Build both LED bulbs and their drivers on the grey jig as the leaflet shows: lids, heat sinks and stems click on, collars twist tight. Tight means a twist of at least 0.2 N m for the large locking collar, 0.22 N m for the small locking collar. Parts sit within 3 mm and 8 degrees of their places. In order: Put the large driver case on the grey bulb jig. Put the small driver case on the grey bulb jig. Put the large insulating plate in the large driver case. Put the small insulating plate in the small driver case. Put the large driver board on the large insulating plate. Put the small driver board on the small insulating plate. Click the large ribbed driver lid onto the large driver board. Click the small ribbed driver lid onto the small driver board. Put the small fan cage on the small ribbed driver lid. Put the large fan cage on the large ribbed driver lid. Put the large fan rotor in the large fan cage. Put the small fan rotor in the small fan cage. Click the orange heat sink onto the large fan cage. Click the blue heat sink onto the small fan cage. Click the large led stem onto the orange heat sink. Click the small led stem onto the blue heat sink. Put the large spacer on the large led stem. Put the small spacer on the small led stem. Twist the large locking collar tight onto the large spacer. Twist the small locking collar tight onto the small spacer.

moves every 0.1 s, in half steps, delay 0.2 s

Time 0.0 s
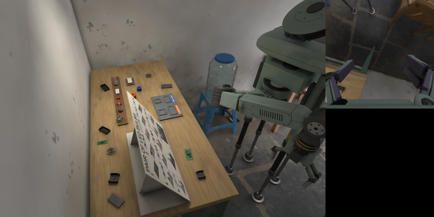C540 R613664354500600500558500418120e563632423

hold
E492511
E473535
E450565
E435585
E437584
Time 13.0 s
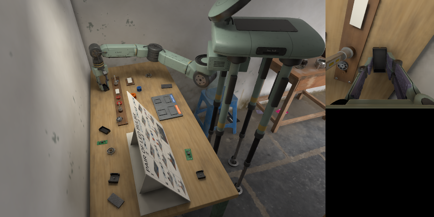C540 R399685529500600500422500438033e484641554

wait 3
R506484497
R515468492500502500500
R541458478500504500500
R569462462500508500500
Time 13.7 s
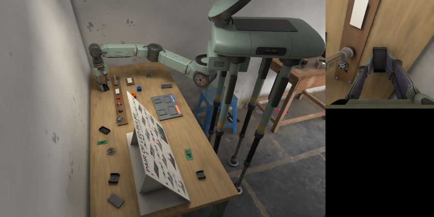C540 R399685529500600500422500438033e485641554

R594466450500510500500
R607470442498512498500e550466549
R614478437498512498500e550454541
R616482437499512496500e547460534
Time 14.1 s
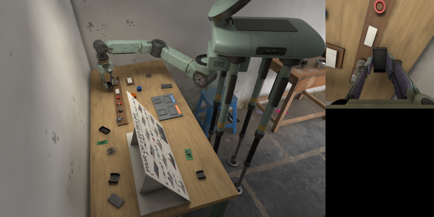C540 R410677523499600501419500441033e491636562

R614486437499512496500e538472525
R616486435497512496500
R616488435498512498500
R616490437498512498500e518492512
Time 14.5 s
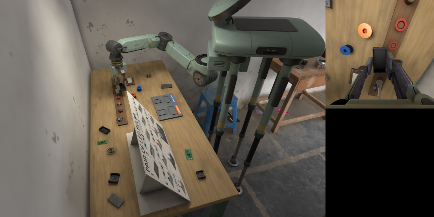C540 R436672509499600501414500449033e501628570

R616492437500512498500e511492505
R616492437499512496500
R614494435499512496500
R614496435498512498500
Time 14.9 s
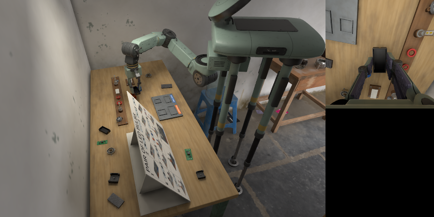C540 R457670498499600500411499455033e506625572

R616498435498512498500e489482479
R618500434498512498500e465504471
R614502435498512498500e450512459
R610506438500512498500e446506447
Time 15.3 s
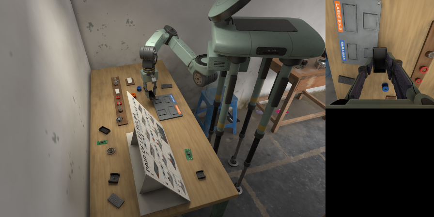C540 R483669483499600501407499464033e506619569

R595510446499510496500e452500444
R579516456499508496500e452510446
R545518473e465516465
R520520487
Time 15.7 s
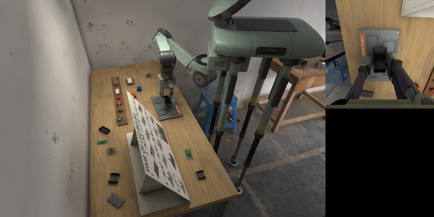C540 R503670472499600501404499471033e496620560

R504516497
R502510500
hold
hold
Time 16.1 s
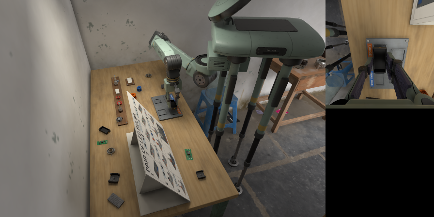C540 R511674467500600501404501473033e492622555

hold
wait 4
R498516502
R498532502
R498534502
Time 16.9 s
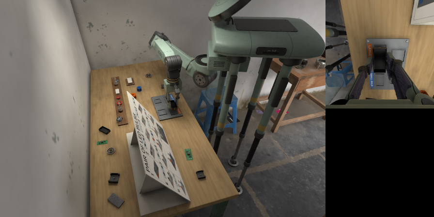C540 R511675467500600500404500473033e492622555

R500528502
R500520500
R500512500
R500506500
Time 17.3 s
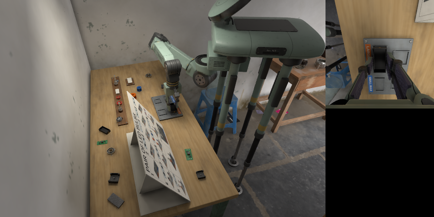C540 R511681468501600500404501473033e491625555

R500506500500500500510
R500502500500500500509
hold
R500500500
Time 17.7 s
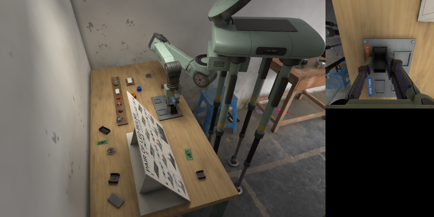C540 R511683468500600500404500473033e491625556

hold
hold
R498480500
R490462501500498500500
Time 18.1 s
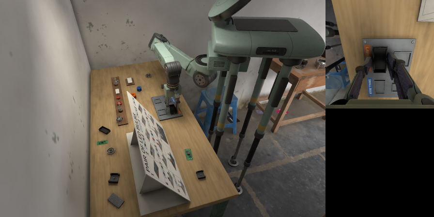C540 R511683468500600500404500473042e491625556

R465460507500492500500
R439470511500490500500
R439488511500492500500
R456500506500494500500
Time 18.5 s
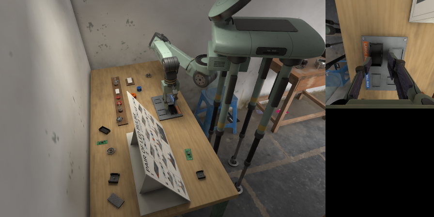C540 R508677468500600500404500471043e492625557

R478504503
hold
R500500500500500502500
hold
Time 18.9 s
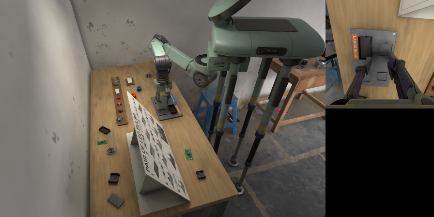C540 R498676470501600500406501467043e492629559

hold
hold
B498501505
B492505519
B484509536
